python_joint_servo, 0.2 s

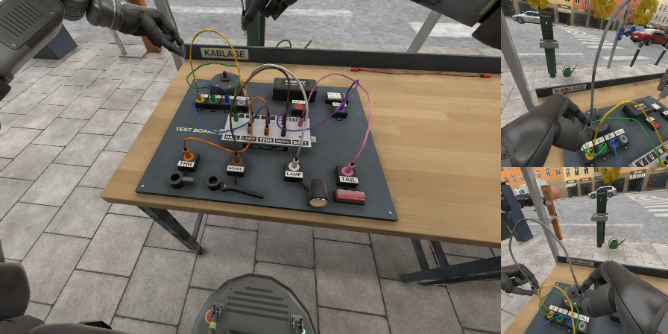R joints 122 13 -97 65 96 -46 72, 664 89 257, 3 65 -76, 100 -2 2, 0, tips 14 37 124, 17 58 127, 6 45 63, -10 43 56, -22 42 51. L joints 108 49 -88 59 123 -58 15, 676 275 182, -4 -67 -74, -100 6 0, 0, tips 14 -36 124, 17 -58 126, 7 -45 63, -10 -43 56, -21 -41 51. Torso joints 189. Base. Camera 149 13 421, 57 9 -82, 13 -99 -2
right.servo_j([2.121, 0.221, -1.684, 1.131, 1.676, -0.802, 1.264])
right.gripper.move(0.000)
right.move_thumb(0.014, 0.037, 0.124)
right.move_index(0.017, 0.058, 0.127)
right.move_middle(0.006, 0.045, 0.063)
right.move_ring(-0.010, 0.043, 0.056)
right.move_little(-0.022, 0.042, 0.051)
left.servo_j([1.891, 0.847, -1.534, 1.029, 2.154, -1.007, 0.265])
left.gripper.move(0.000)
left.move_thumb(0.014, -0.036, 0.124)
left.move_index(0.017, -0.058, 0.126)
left.move_middle(0.007, -0.045, 0.063)
left.move_ring(-0.010, -0.043, 0.056)
left.move_little(-0.021, -0.041, 0.051)
torso.move(0.189)
base.move(0.000, 0.000, 0.000)

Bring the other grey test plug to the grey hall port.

right.servo_j([2.091, 0.219, -1.735, 1.160, 1.635, -0.733, 1.310])
right.move_thumb(0.015, 0.048, 0.120)
right.move_index(0.017, 0.046, 0.123)
right.move_middle(0.006, 0.045, 0.064)
right.move_ring(-0.011, 0.043, 0.056)
right.move_little(-0.021, 0.042, 0.051)
left.servo_j([1.817, 0.744, -1.478, 0.747, 2.211, -1.085, 0.050])
left.move_thumb(0.016, -0.050, 0.119)
left.move_index(0.018, -0.043, 0.121)
left.move_little(-0.021, -0.041, 0.052)
torso.move(0.188)
